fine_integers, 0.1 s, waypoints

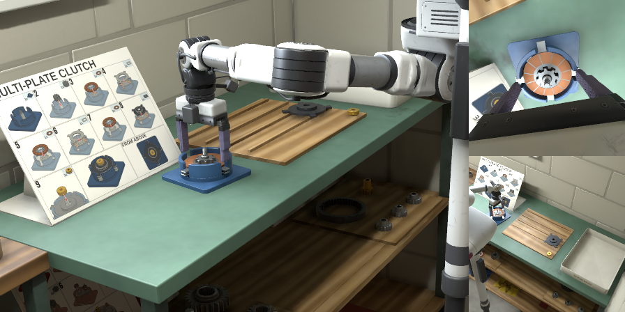R 689 197 62, 0 0 -100, -100 8 0, 110. Base. Camera -336 1479 649, 56 -76 -35, -82 -58 -6
68921,19683,6215,21265,-23107,84,11000,0,0,0

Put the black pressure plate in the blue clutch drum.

68876,18959,8384,21280,-23118,110,7800,2,12,1
